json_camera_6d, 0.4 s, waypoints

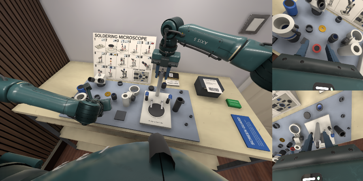R 125 -72 512, -1 70 71, 95 22 -21, 35. L -173 64 530, -12 -1 99, 99 -12 12, 56. Base. Head 10 46. Camera 1343, 0 -70 -72
{"right": {"position": [0.125, -0.072, 0.512], "rotation": [0.300, -0.677, 0.672, 0.954, 0.218, -0.205], "gripper": 0.035}, "left": {"position": [-0.173, 0.064, 0.530], "rotation": [-0.121, -0.992, -0.025, 0.986, -0.123, 0.115], "gripper": 0.056}, "base": [0.000, 0.000, 0.000], "head": [0.173, 0.802]}

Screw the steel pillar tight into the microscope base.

{"right": {"position": [0.125, -0.071, 0.511], "rotation": [0.299, -0.677, 0.672, 0.954, 0.218, -0.205], "gripper": 0.030}, "left": {"position": [-0.173, 0.063, 0.531], "rotation": [-0.121, -0.992, -0.024, 0.986, -0.123, 0.115], "gripper": 0.056}, "base": [0.000, 0.000, 0.000], "head": [0.171, 0.801]}
